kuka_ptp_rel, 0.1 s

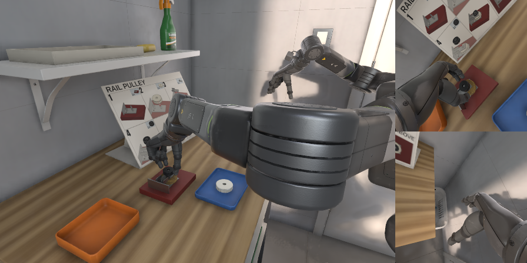R joints 98 27 -64 101 -124 100 -118, 566 -85 184, 0 0 -100, 100 0 0, 96, tips 15 -12 123, 21 106 124, 4 106 125, -13 107 122, -28 104 102. L joints 53 103 -49 111 79 -48 30, 432 519 69, -1 0 -100, -98 -21 1, 42, tips 16 -19 124, 24 -75 125, 6 -75 125, -10 -41 63, -22 -40 56. Torso joints 170. Base. Camera -93 742 419, 79 -48 -39, -52 -86 0

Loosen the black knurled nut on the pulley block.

L: PTP_REL {A1 1.24, A2 -0.69, A3 -0.78, A4 -2.88, A5 8.36, A6 -0.92, A7 -13.89}
L: GRIP(42.1)
L: SET_little({little_x 0.4, little_y 0.7, little_z 1.5})
